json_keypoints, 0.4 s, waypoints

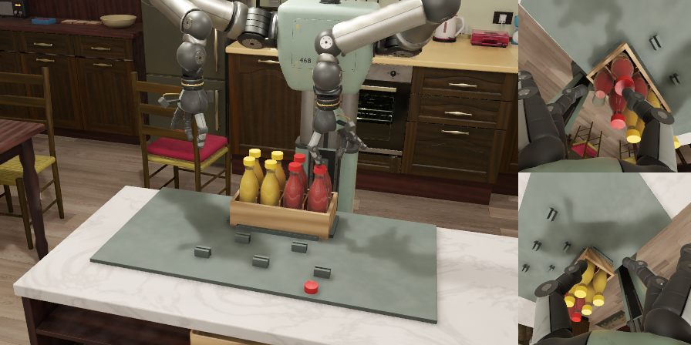R 480 -302 269, -1 1 -100, -72 -69 0, 53, tips 0 -36 145, 23 102 129, 0 35 147, -23 103 129. L 429 70 238, -9 8 -99, 69 -72 -12, 52, tips 0 36 145, 23 -100 132, 0 -34 147, -23 -100 132. Base. Camera 1870 228 824, -89 -22 -41, -25 97 1
{"right": {"points": [480.5, -303.2, 389.4, 506.0, -277.2, 269.4, 453.6, -327.4, 269.4], "thumb": [0.0, -35.6, 144.8], "index": [23.0, 102.4, 128.9], "middle": [0.0, 34.7, 146.9], "ring": [-23.0, 102.9, 128.7]}, "left": {"points": [439.3, 60.7, 357.5, 453.7, 44.1, 234.1, 404.0, 96.1, 242.6], "thumb": [0.0, 35.8, 145.1], "index": [23.0, -99.8, 131.7], "middle": [0.0, -34.4, 146.9], "ring": [-23.0, -99.6, 132.0]}, "base": [0.0, 0.0, 0.000]}

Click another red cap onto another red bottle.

{"right": {"points": [480.4, -301.5, 390.0, 506.0, -275.6, 270.0, 453.3, -326.0, 270.0], "thumb": [0.0, -35.6, 144.7], "index": [23.0, 102.1, 129.2], "middle": [0.0, 34.6, 147.0], "ring": [-23.0, 103.4, 128.1]}, "left": {"points": [435.0, 66.3, 340.9, 449.5, 49.1, 217.5, 399.1, 101.9, 226.0], "thumb": [0.0, 36.1, 145.2], "index": [23.0, -102.2, 130.2], "middle": [0.0, -34.6, 147.0], "ring": [-23.0, -102.1, 129.9]}, "base": [0.1, -0.1, 0.000]}
